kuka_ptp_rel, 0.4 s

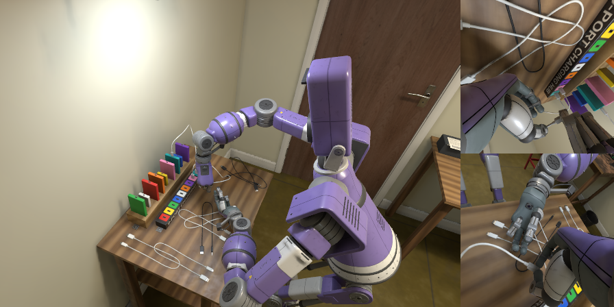R joints 120 18 -104 76 112 -71 -72, 523 -23 121, 18 -27 -95, -52 79 -32, 0, tips 17 36 105, 18 56 108, 7 45 63, -10 43 56. L joints 64 45 -84 119 -39 -29 -92, 465 -18 113, 66 -64 39, -25 30 92, 20, tips 15 -29 124, 23 -64 125, 6 -64 125, -10 -40 66. Torso joints 400. Base. Camera 179 735 1049, 24 -71 -66, -92 -38 8

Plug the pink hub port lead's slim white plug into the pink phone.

R: PTP_REL {A1 -0.02, A2 -0.07, A3 0.00, A4 -0.11, A5 0.01, A6 -0.02, A7 -0.03}
R: SET_thumb({thumb_x 1.0, thumb_y 0.1, thumb_z 0.3})
R: SET_index({index_x 0.4, index_y -0.9, index_z -1.6})
L: PTP_REL {A1 -10.59, A2 -7.66, A3 12.64, A4 -10.96, A5 -28.49, A6 6.70, A7 16.75}
L: GRIP(21.1)
